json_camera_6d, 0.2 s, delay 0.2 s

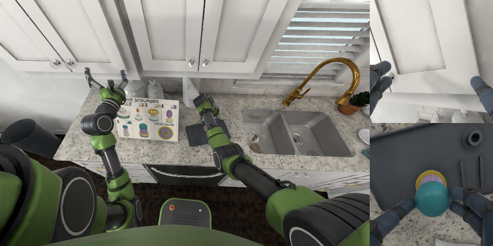R 165 -5 971, 1 53 85, -100 8 -4, 44, tips 0 -30 144, 12 31 147, -12 31 147. L -319 -203 582, -39 -87 30, 83 -19 53, 109, tips 0 64 146, 12 -62 147, -12 -62 147. Base. Head 5 57. Camera 1828, 0 -54 -84
{"right": {"position": [0.165, -0.005, 0.971], "rotation": [0.093, 0.843, -0.530, -0.996, 0.085, -0.039], "gripper": 0.044, "thumb": [0.000, -0.030, 0.144], "index": [0.012, 0.031, 0.147], "middle": [-0.012, 0.031, 0.147]}, "left": {"position": [-0.319, -0.203, 0.582], "rotation": [0.398, -0.458, -0.795, 0.830, -0.189, 0.525], "gripper": 0.109, "thumb": [0.000, 0.064, 0.146], "index": [0.012, -0.062, 0.147], "middle": [-0.012, -0.062, 0.147]}, "base": [0.000, 0.000, 0.000], "head": [0.085, 0.996]}

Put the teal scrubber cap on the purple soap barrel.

{"right": {"position": [0.166, -0.017, 0.951], "rotation": [0.085, 0.846, -0.526, -0.996, 0.076, -0.038], "gripper": 0.063, "thumb": [0.000, -0.040, 0.145], "index": [0.012, 0.040, 0.147], "middle": [-0.012, 0.040, 0.147]}, "left": {"position": [-0.318, -0.202, 0.583], "rotation": [0.398, -0.461, -0.793, 0.832, -0.184, 0.524], "gripper": 0.077, "thumb": [0.000, 0.046, 0.146], "index": [0.012, -0.045, 0.147], "middle": [-0.012, -0.045, 0.147]}, "base": [0.000, 0.000, 0.000], "head": [0.085, 0.996]}
